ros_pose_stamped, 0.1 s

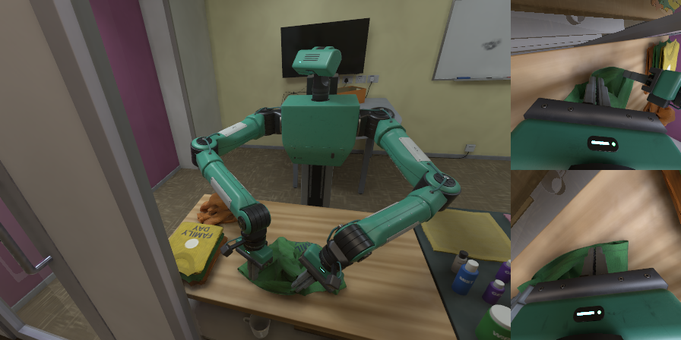R 721 -148 820, 11 -6 -99, -47 -88 0, 3. L 747 -8 847, 15 -62 -77, -32 -77 55, 3. Base. Camera 1184 41 1458, -83 -28 -48, -28 96 -7
right_pose: {position: {x: 0.7214, y: -0.1484, z: 0.8203}, orientation: {x: 0.968, y: -0.241, z: 0.061, w: 0.016}}
right_gripper: {position: 0.0025}
left_pose: {position: {x: 0.7471, y: -0.0077, z: 0.8466}, orientation: {x: 0.932, y: -0.132, z: 0.125, w: 0.313}}
left_gripper: {position: 0.0032}
base: {forward: 0.0000, left: 0.0000, turn_left: 0.000}

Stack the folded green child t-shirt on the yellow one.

right_pose: {position: {x: 0.7203, y: -0.1496, z: 0.8231}, orientation: {x: 0.968, y: -0.242, z: 0.061, w: 0.015}}
right_gripper: {position: 0.0048}
left_pose: {position: {x: 0.7472, y: -0.0077, z: 0.8468}, orientation: {x: 0.932, y: -0.132, z: 0.125, w: 0.313}}
left_gripper: {position: 0.0060}
base: {forward: 0.0000, left: 0.0001, turn_left: 0.000}
